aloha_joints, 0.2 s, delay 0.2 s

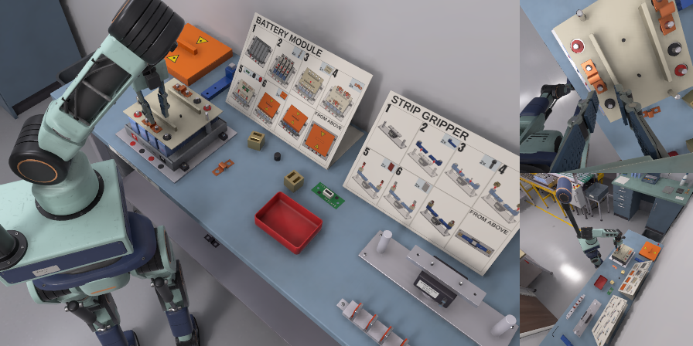R joints -73 -43 -100 133 -57 54 -7, 285 -226 1012, 0 -1 -100, 31 -95 1, 31. Torso joints 448. Base. Camera -651 -237 1914, 58 -17 -80, -30 -96 0
[-1.274, -0.747, -1.749, 2.324, -0.988, 0.937, -0.124, 0.22, 0.448, 0.000, 0.000, 0.000]

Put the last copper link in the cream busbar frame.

[-1.181, -0.702, -1.778, 2.299, -0.926, 0.922, 0.004, 0.22, 0.448, 0.000, 0.000, 0.000]
